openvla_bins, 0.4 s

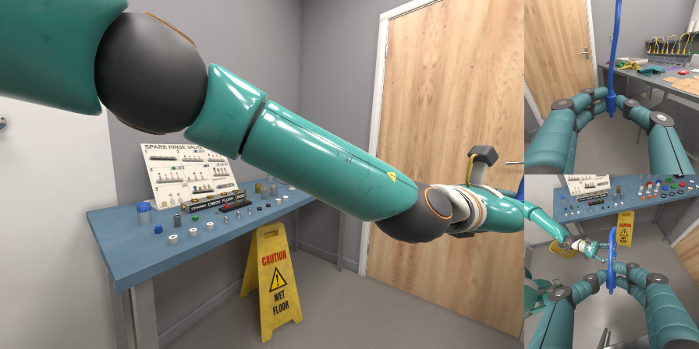R 493 -203 94, -42 63 66, 81 -8 59, 6, tips 0 -14 144, 12 9 146, -12 11 146. L 394 47 275, 96 2 29, 27 21 -94, 7, tips 0 12 144, 12 -12 146, -12 -13 146. Base. Camera 243, 0 -99 -14

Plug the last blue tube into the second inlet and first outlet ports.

128 128 128 128 128 128 0 128 128 128 128 128 128 128 128 128 128 128 128 128 128 128 0 128 128 128 128 128 128 128 128 128 30 113 172
